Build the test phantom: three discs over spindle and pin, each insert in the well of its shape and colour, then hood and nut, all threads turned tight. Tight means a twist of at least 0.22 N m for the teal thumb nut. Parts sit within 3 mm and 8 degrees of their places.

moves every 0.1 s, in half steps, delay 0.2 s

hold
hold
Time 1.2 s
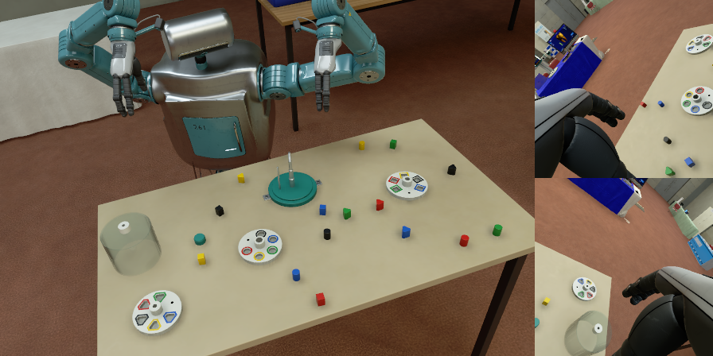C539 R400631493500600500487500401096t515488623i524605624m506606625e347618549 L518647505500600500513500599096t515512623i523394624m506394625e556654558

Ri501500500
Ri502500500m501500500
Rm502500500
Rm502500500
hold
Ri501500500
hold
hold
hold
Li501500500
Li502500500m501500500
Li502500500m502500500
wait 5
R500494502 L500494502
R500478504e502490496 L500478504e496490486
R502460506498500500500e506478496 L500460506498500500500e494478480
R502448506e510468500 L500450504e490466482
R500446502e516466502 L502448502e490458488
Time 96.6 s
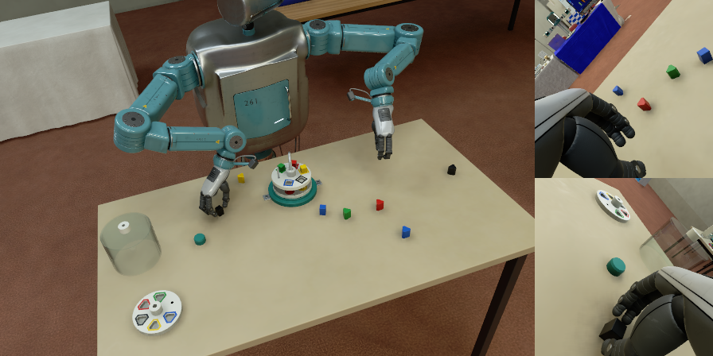C539 R435731495500600500426500432027t515525624i524567626m507567625e388658498 L561710523500600500491500600029t515475624i524431625m506431625e597662610

Rt500505500m500496500
Rt500501500m500499500
Rt500505499i499496499m500497499
Rt501511497i499493498m500495498
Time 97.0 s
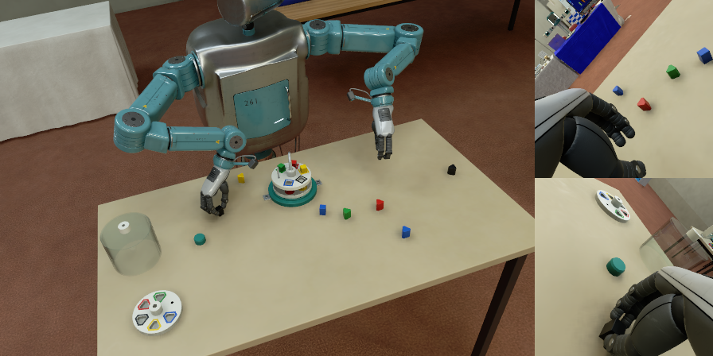C539 R435731495500600500426500432017t515530625i524562626m507562626e388658498 L561710523500600500491500600029t515475624i524431625m506431625e597662610

Rt501513496i499493498m499493497
Rm499495498
R500498500t501511497m500494498
R502482500500498500500t501509497m500495498
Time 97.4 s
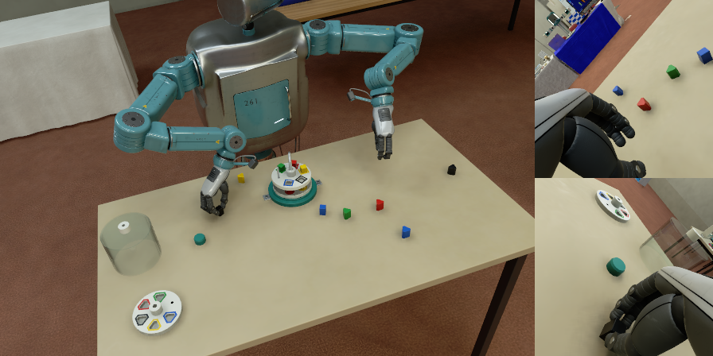C539 R435731495500600500426500433013t515532624i524560625m506561625e388658498 L561710523500600500491500600029t515475624i524431625m506431625e597662610

R510462498
R540448495t501508498i499495499m500496499e532466491
R570446493500498500500t501508498e568450483
R592454492500496500500e598442486
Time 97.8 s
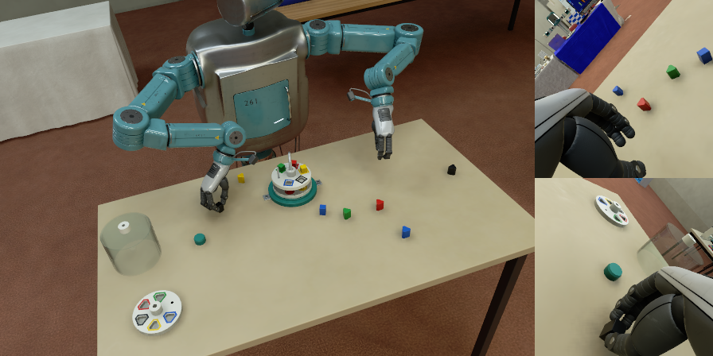C539 R438724495500600500427500432014t515532624i524560625m506561625e391654498 L561710523500600500491500600029t515475624i524431625m506431625e597662610

R602468490t501507498e606450492
R608476492502498500500t501506499i499497499m499497499e610458500
R610480498500496500500t501505499m499498499e608466508
R610480506t500504499
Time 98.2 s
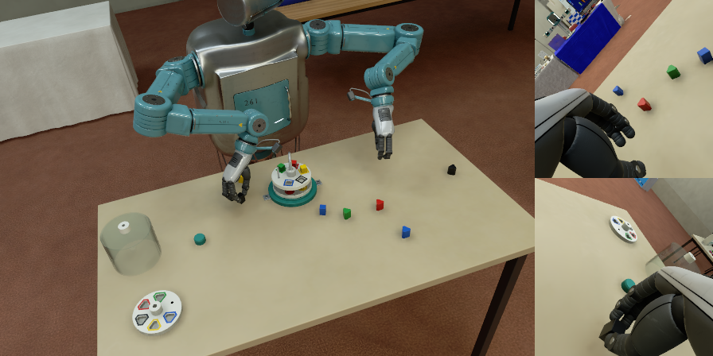C539 R456717493500600500428500431014t515531624i524560626m507561625e406645496 L561710523500600500490500600029t515475624i524431625m506431625e597662610

R606478518500496498500i500498499m500499499
R599478534t500504499
R595478548500496498500
R589482558t501507498i499496499m500497499
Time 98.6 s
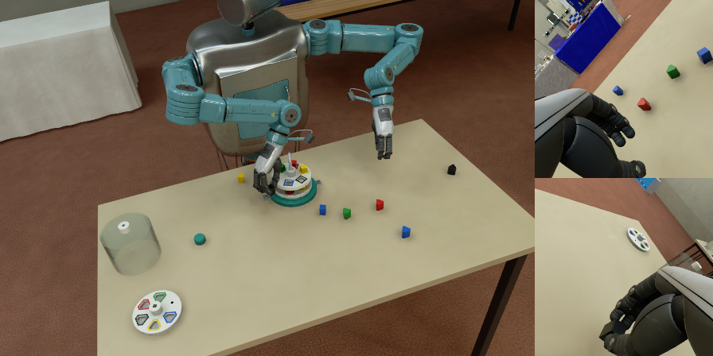C539 R481712496499600501430500429015t515531624i524560625m506561625e433641500 L561710522500600500490500600029t515475624i524431625m506431625e597662610

R579490562500498500500t501509498m500496499e577518533
R557506547500498500500i499495499e556538523
R533520529e534546513
R514516512t501507498e514530504 L500500498
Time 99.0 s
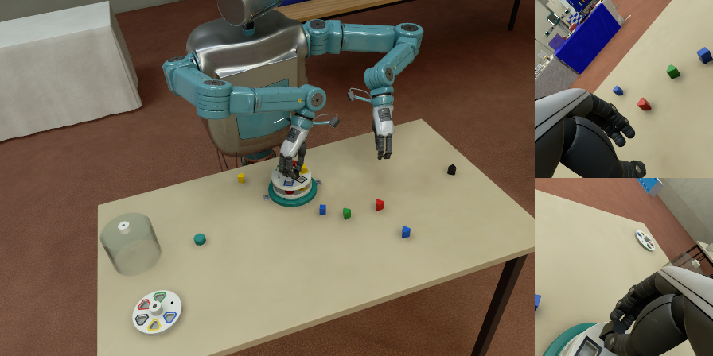C539 R498710508499600500431500427014t515531624i524560626m506561625e449646506 L561710523500600500490500600029t515475624i524431625m506431625e597662610

R504506504t501506499i499496499m500497499
Rt501504499i500497499m500498499
Rt500503499i500498499m500499499
Rt500502499
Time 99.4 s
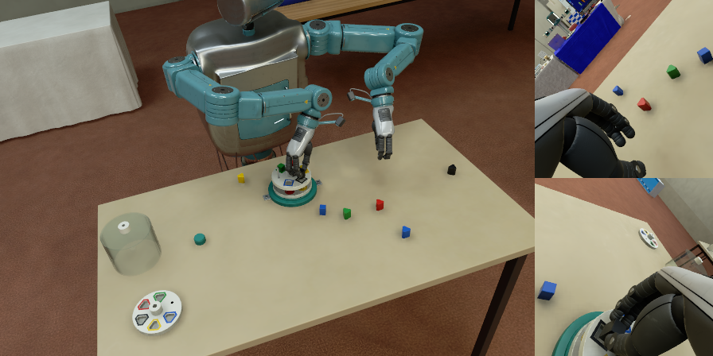C539 R499712510500600500431500427014t515531624i524560626m507561625e451649507 L561710522500600500491500600029t515475624i524431625m506431625e597662610

R500504498496502500500i500499500m500499500
R500508498494504500500t501506499i499498500m500498500e502518500
R500510498496504500500t501510498i499496499m500496499e502524500
R500508498i499495498e502520500
